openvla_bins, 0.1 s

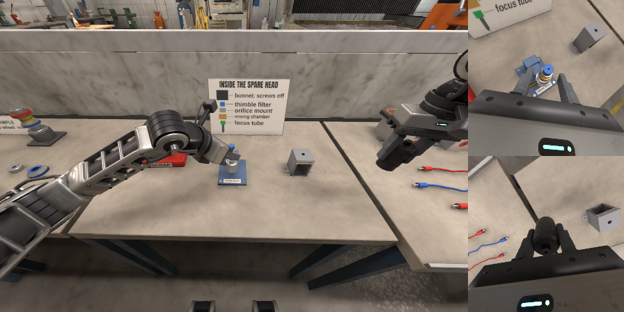R 397 -1 385, 0 71 71, -97 -17 18, 41. L -14 -13 461, 50 15 85, 71 50 -50, 48. Base. Head 0 45. Camera 453, 0 -71 -71

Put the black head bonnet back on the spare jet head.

121 127 128 128 125 125 72 116 124 117 128 128 127 119 128 128 128 128 128
